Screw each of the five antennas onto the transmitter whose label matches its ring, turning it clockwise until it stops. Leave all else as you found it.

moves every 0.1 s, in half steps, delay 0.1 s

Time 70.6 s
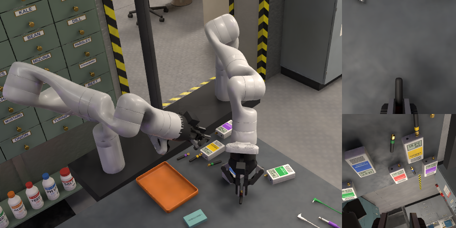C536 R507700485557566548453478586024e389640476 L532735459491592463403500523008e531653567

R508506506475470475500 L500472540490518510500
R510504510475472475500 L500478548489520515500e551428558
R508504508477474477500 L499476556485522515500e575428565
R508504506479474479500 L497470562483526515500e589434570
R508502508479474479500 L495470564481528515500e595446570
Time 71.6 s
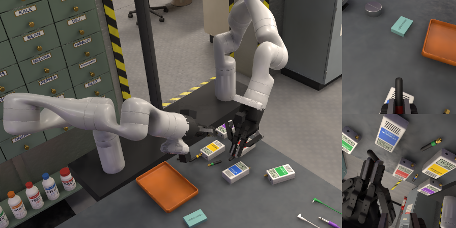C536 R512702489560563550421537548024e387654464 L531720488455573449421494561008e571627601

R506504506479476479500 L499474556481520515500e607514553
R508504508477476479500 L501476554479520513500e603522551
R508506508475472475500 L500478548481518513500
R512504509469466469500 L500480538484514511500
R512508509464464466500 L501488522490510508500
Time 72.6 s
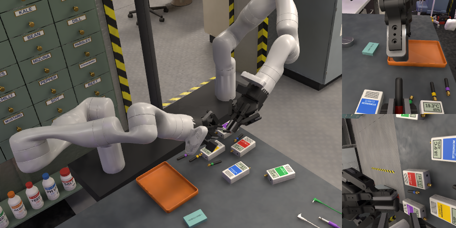C536 R517705493562558553450581469024e391677451 L530712504436554446435500576008e597632615

R502500502492494494500
hold
R500500500500500500500
hold
hold
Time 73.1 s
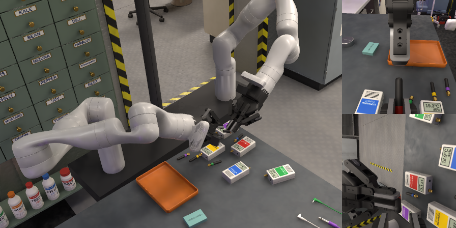C536 R518705494562557553456582463024e392678450 L530712504436554446435500576008e597632615

R502502502
R506504504
R512510509500500498500
R521518515502500498500
R523520517
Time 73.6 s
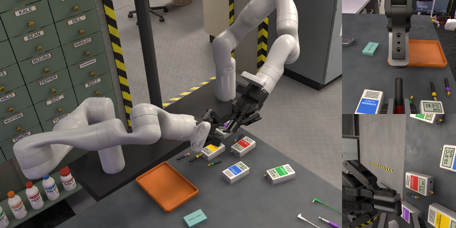C536 R520707495563557553457582463024e394679449 L530712504436554446435500576008e597632615

R519516517
R511510512
R506504504
R502502500
R500500500500500500476
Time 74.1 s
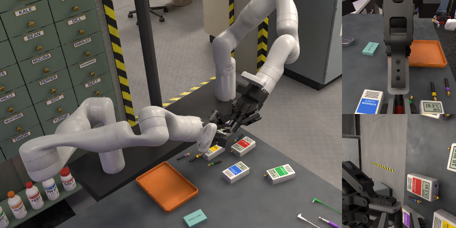C536 R524710498563556553457583464024e396679449 L530712504436554446435500576008e597632615

hold
hold
hold
hold
hold
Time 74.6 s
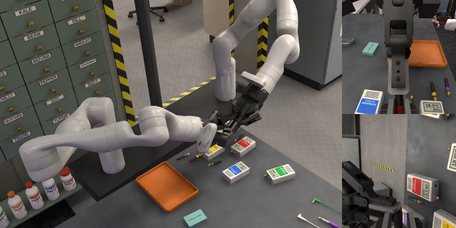C536 R524710498563556554457583464008e396679449 L530712504436554446435500576008e597632615

hold
hold
hold
hold
L500500500500500500516
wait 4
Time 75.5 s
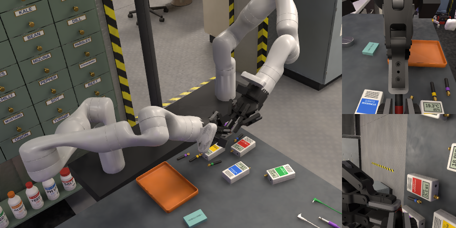C536 R524710498563556554457583464008e396679449 L530712504436554446435500576024e597632615

hold
hold
R494494494 L504502504
R483486487 L508504508500500500540
R471476475498500502500 L519508515502500498500
R465470474498500502500 L523516521506500494500
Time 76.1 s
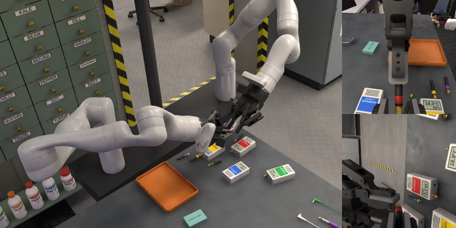C536 R521708496563557553457582464008e393678450 L532713505436555446435500576024e597631617

R475476481 L527524523513502483500
R488490491 L525532523521502475500
R496498498 L525536523526502467500
L525542525532502460500
L527540523534502458500
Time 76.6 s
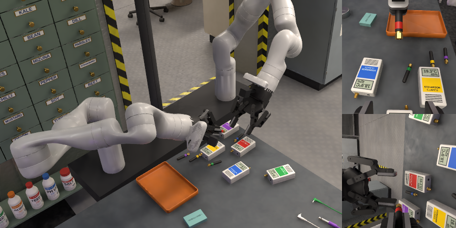C536 R516704493562558553456582463008e390678451 L539721512449575458436500577064e580623614

L527538523532502460500
L523528517524500467500
L512516509515500477500
L504508504507500488500
hold
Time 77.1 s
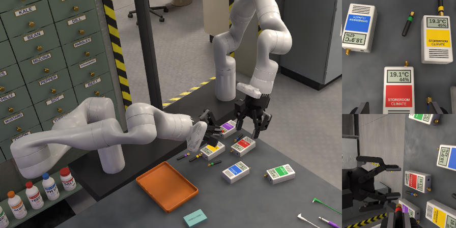C536 R516704493562558553456582463008e390678451 L544729517472593477437500578064e568622607

hold
hold
hold
L500504500500502500500
L498510498
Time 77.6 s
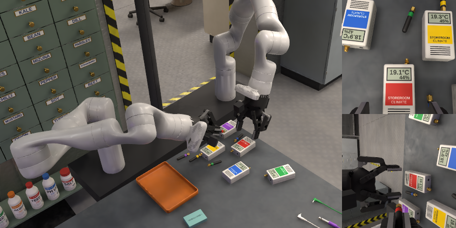C536 R516704493562557553456582463008e390678451 L544729517473594478437500578064e567622606

L494522496
L490534492
L488542491
L490542490
L492528492500500500500
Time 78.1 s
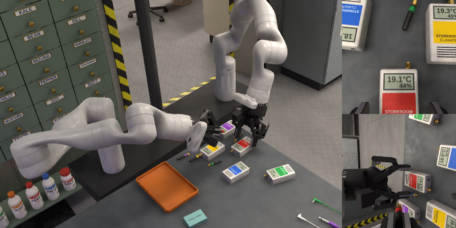C536 R516704493562557553456582463008e390678451 L542739515473594478438500578064e568626601

L496516496
hold
hold
L500502500
L500500500500500500470
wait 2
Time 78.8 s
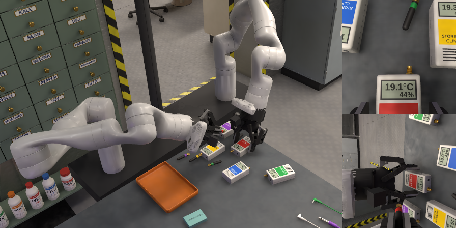C536 R516704493562557553456582463008e390678451 L541741514473594479438500578064e568626599

hold
hold
hold
hold
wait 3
L500490500
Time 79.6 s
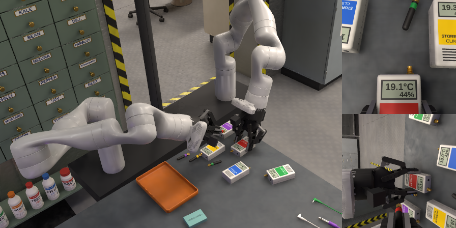C536 R516704493562557553456582463008e390678451 L541741514473594479438500578044e568626599

L500476500
L500460498498500502500
L500454498496500504500
L502460496489500515500
L500474492481498525500
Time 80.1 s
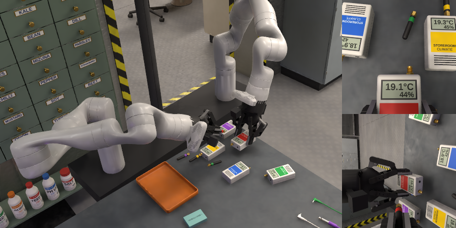C536 R516704493562557553456582463008e390678451 L541731514468591474438500578044e570624605

L502480490475498531500
R502502502 L497476488472498535500
R508506506 L501476488470498537500
R517514513 L501476488470498537500
R523518517 L502478490476498533500
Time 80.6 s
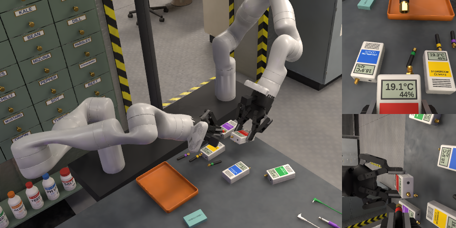C536 R518705494562557553456582463008e392678450 L541725510444568453436501577044e593629615

R523520517 L502484492483498523500
R519516513 L502492496491500514500
R510508510 L500498500496500506500
L500500500
R500502500
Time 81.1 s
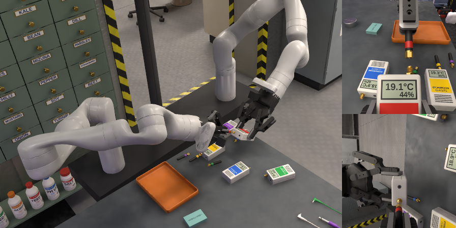C536 R522709497562557553456582463008e396678449 L541723510437557447435500576044e605636618

hold
hold
hold
R500502502
R502502504498500502500
R504504504
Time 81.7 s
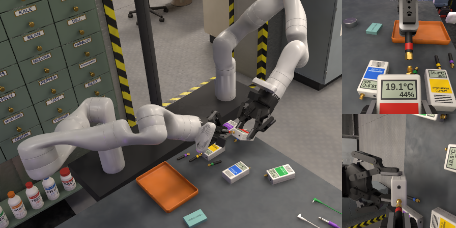C536 R523709497562558553456581463008e396677449 L541723509438557447435500576044e604636618

R504504504
R504506504
R504504506
R504504504
R504502502
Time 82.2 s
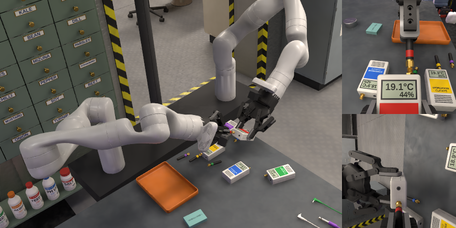C536 R524710499562558552455581462008e397677449 L541723509438557447435500576044e604636618

R502502502
R502502502502502502500
R500500500515512511500
R500500500527526523500
R500500502535534530500
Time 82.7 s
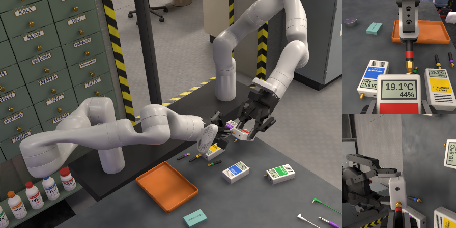C536 R524711499562558553445580477008e397674450 L541723509438557447435500576044e604636618

R500500502542538536500
R502500500544542538500
R502500502544542538500
R500500502544542538500
R500502500544542538500
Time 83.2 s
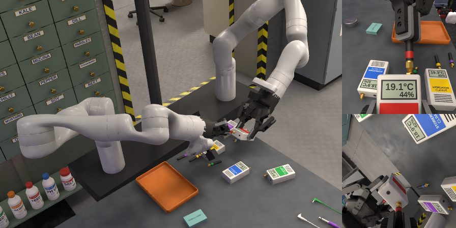C536 R524711499562558553422553533008e396662456 L541723510437557447435500576044e605636618

R500502502544542540500
R502500502544544540500
R502500502544544540500
R500500500544542538500
R500502500544542538500
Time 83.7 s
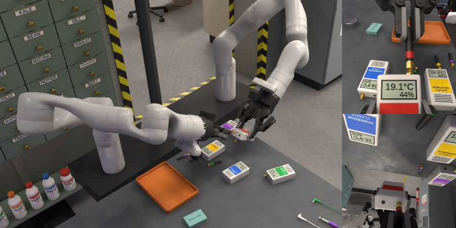C536 R524711499562558553435499576008e398650464 L541723509437557447435500576044e605636618

R502500502544544538500
R502500502544544538500
R502500500544542538500
R500502500544542538500
R502500502542542538500
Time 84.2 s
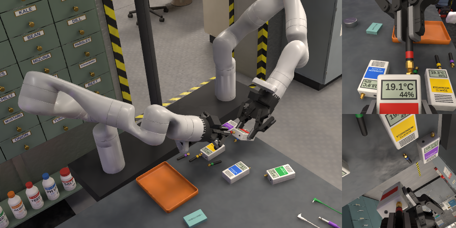C536 R524711499562558553475450583008e400642470 L541723509438557447435500576044e604636618

R502500502542540538500
R502500500542540536500e519476523
R500502500540540536500e519472529
R500502500540538536500e526468535
R502500500540538534500
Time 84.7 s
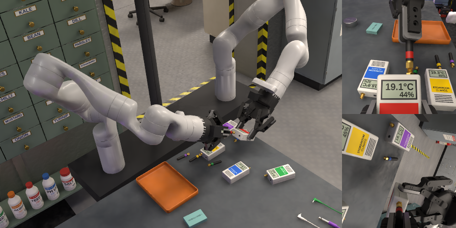C536 R524711499562558553531420551008e407632480 L541723510438557447435500576044e604636618

R502500500538536532500
R502500502536536532500
R500500500536536532500
R500502500536534532500
R502502500536534532500
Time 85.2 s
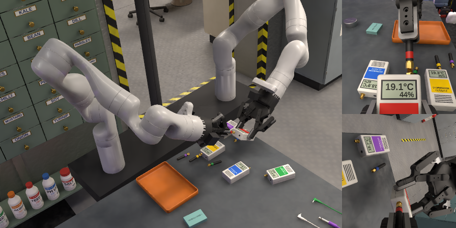C536 R524711499562558553566425504008e412627486 L541723509438558447435500576044e604636618

R502500500536534532500
R500500500535534530500
R500502500533534530500
R502502500534534532500e525484525
R502502502538534532500e540480534
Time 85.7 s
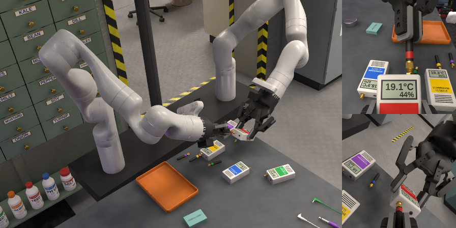C536 R524711499562558553579455457008e418623492 L541723509438558447435500576044e604636618

R500502500540536534500e548478542
R500500500540538536500e550480544
R502500502538538536500e548484542
R502502502536536534500e544488538
R500502500536534532500e544492534
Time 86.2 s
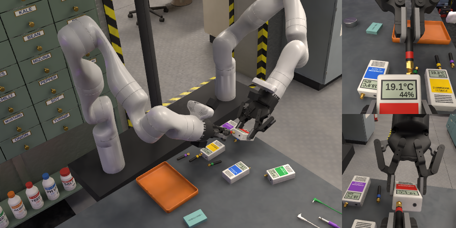C536 R524711499562558553563503422008e430618503 L541723509438558447435500576044e604636618

R500502500537534530500e541494530
R500502500538536532500e539496528
R500502502536534532500e537498528
R500502502535534530500e539500526
R502502500535534530500e539502524
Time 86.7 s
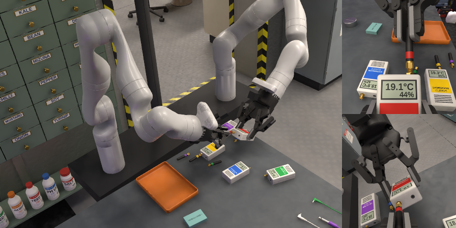C536 R524711499562558553527547416008e441617510 L541723510438558447435500576044e604636618

R502500500533532530500e539502522
R502502500533532530500e539504522
R500502500535534530500e539506522
R500502500535534530500e541508522
R502502500535534530500e543510522
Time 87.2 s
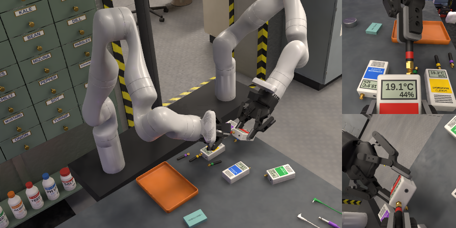C536 R524711499562558553484575436008e452619517 L541723509438558447435500576044e604636618

R502502500535532528500e543512520
R500500502533532528500e537510518
R500500502531530529500e523506513
R502502502525524523500
R502502500512512509500
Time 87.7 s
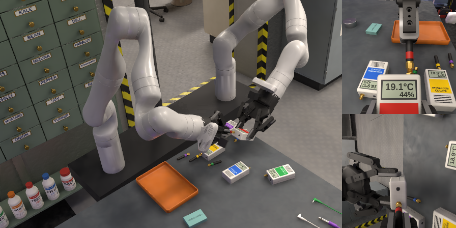C536 R524711499562559553451581468008e459621521 L541723510437557447435500576044e605636618

hold
R500500500500500500500
hold
hold
R500500500500500500511
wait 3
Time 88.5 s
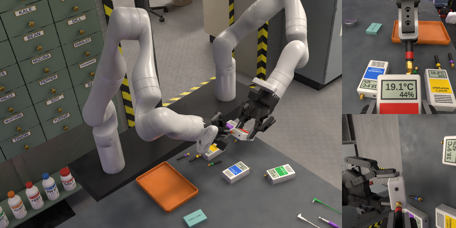C536 R524711499562558553448581472008e460621520 L541723509437557447435500576044e604636618

hold
hold
R500500500494494494500
R500500500481482483500
R500500500471474475500
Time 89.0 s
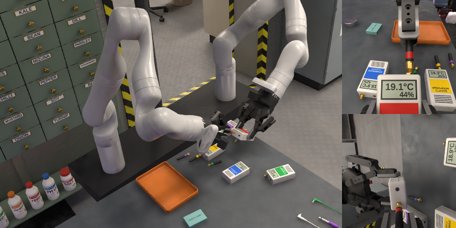C536 R524711499562558553455582464019e459621520 L541723509438557447435500576044e604636618

R500500500467468472500e469490487
R500500500465466470500e455488478
R498500498463468470500e455488480
R498498500465468472500e457490482
R500500498465468472500e459492478
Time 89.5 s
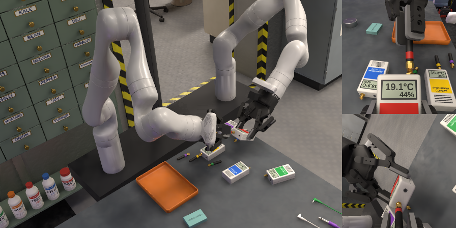C536 R524711499562558553491572432019e452619516 L541723510438557447435500576044e604636618

R500500500465468470500e461494478
R500498500465466470500e461496480
R498500500463466470500e461498478
R500500498465466470500e461498478
R500498500465468470500e463500476
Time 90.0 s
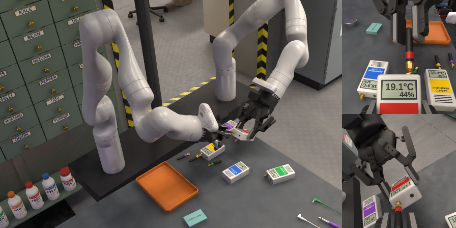C536 R524711499562558553538537415019e439618508 L541723510438557447435500576044e604636618

R500500500465466470500e461502476
R498500502463466470500e461504474
R500500498462466468500e459506472
R500500500462464468500e458510468
R500502498460464468500e454512464
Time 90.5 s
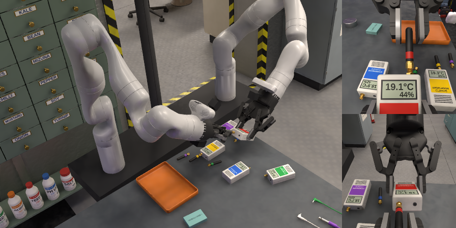C536 R524711499562558553570491429019e428619500 L541723509438557447435500576044e604636618

R498500500460462466500e450516460
R498500500460462466500e450520456
R500500500460464466500e450524454
R500500500462464466500e450530452
R500500498462464468500e456532454
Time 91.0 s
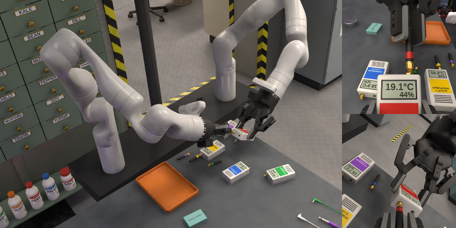C536 R524711499562558553578445469019e414625488 L541723509438557447435500576044e604636618

R502498500462464468500
R502498502462464468500
R500500500462464468500
R498500498462464466500
R500500500460462466500
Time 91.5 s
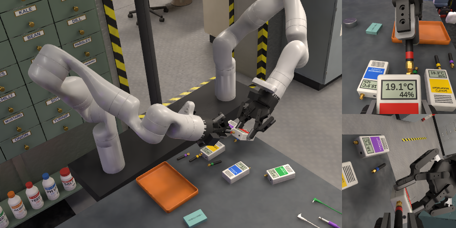C536 R524711499562558553557421520019e408631481 L541723509438557447435500576044e604636618

R500502500460462466500
R500500502460462464500
R498500500458462464500
R500500502458460464500
R502500500458460464500e481534469
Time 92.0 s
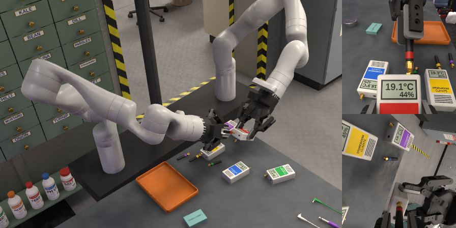C536 R524711499562558553512426566019e403638474 L541723510438557447435500576044e604636618

R500500498456460464500e481536469
R500500500456460464500e483534471
R500500500456460462500e487536473
R500500500456458462500
R500500500456456462500
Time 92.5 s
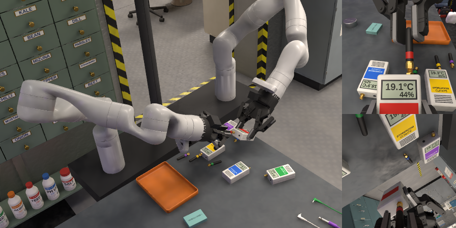C536 R524711499562558553460465585019e398648465 L541723509438557447435500576044e604636618

R500500500454456462500
R500500500454458460500
R500500502454456460500
R500502500454456462500
R500500502454458462500
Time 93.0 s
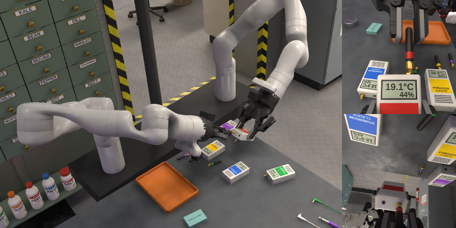C536 R524711499562558553425523562019e396660458 L541723509438557447435500576044e604636618

R500500500456458462500
R500500500456458462500
R502500500456458462500
R500500502456460464500
R500500500458462466500
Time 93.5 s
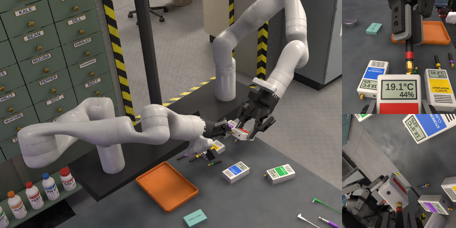C536 R524711499562558553426565516019e396670452 L541723509438557447435500576044e604636618

R500500502458460466500
R500500500458462466500
R500500500465466470500
R500500500473476479500
R502500498488488491500
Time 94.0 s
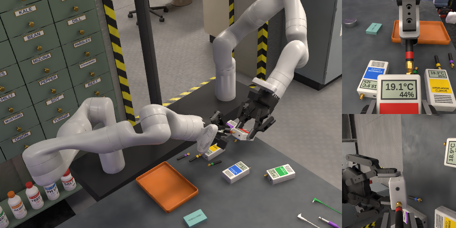C536 R524711499562558552455581464019e399683447 L541723509438557447435500576044e604636618

R500500502
hold
R500500502500502500481
hold
hold
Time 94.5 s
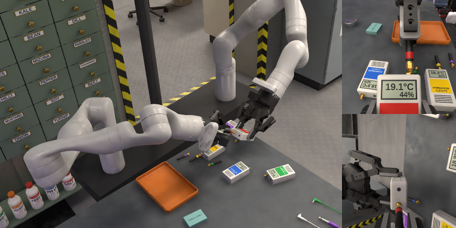C536 R524711499562558553456581462019e399683447 L541723509438557447435500576044e604636618

hold
hold
hold
hold
hold
R500500500506506506500
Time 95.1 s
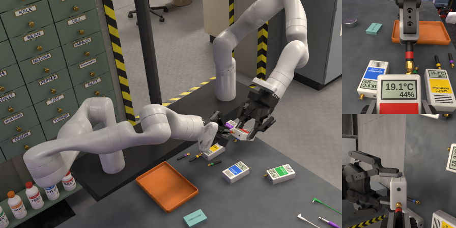C536 R524711499562558553456581462008e399683447 L541723509437557447435500576044e605636618

R500500500519518517500
R500500500531528527500
R500500500538536532500
R500500500542540536500
R498498500542540536500
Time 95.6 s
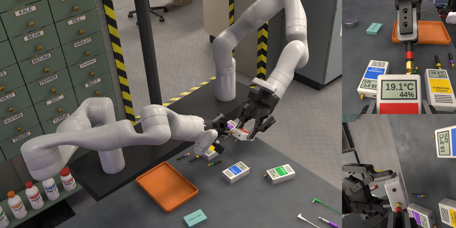C536 R524711499562558553433575496008e397674450 L541723509437557447435500576044e605636618

R500500500542540536500
R500500500542540538500
R500500500544542538500
R500500500544542538500
R500500500544542538500
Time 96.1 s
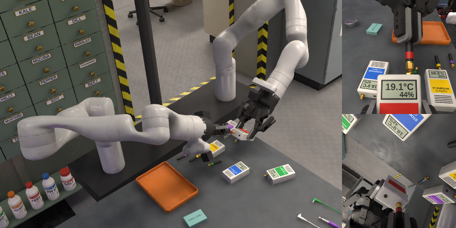C536 R524711499562558553422537551008e396662456 L541723509437557447435500576044e605636618

R500498500544544540500
R498498500546544540500
R500500500546544540500 L500500500
R500500498546544540500
R500498500544542538500
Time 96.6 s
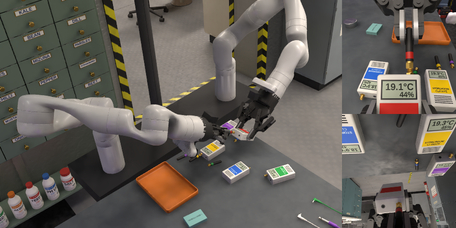C536 R524711499562558553449478583008e398650464 L541723509437557447435500576044e605636618

R500500500544542538500
R500500500544542540500e513464529
R500500500544542540500e513464529
R500500500542542538500e516464531
R500500500542542538500
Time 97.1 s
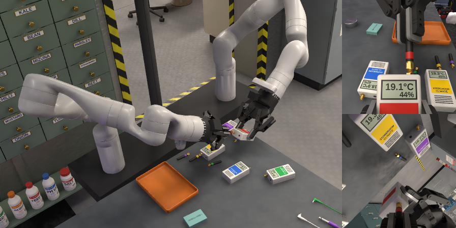C536 R524711499562558553500432573008e401640472 L541723509438557447435500576044e605636618

R500500500542540538500
R500500498540538536500
R500500500538538534500
R500500500538538534500e524466537
R500500500538538534500
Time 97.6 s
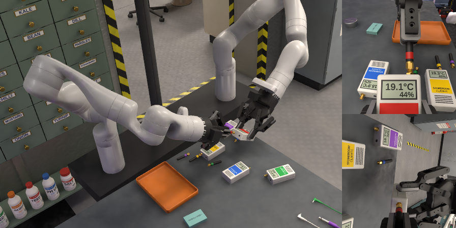C536 R524711499562558553548418533008e407632480 L541723509438557447435500576044e604636618

R500500498538536534500
R500500498538536534500
R500500498538536532500
R500500500536536532500
R500500500536536532500
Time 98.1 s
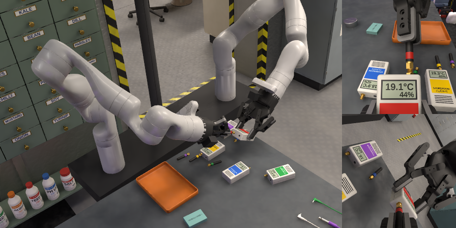C536 R524711499562557553575436482008e413627486 L541723509438557447435500576044e604636618

R500500500536536532500e532476535
R500500498538536534500e546472544
R500500500540536534500e552474548
R500500500540538536500e552476548
R500500500538538536500e548480544
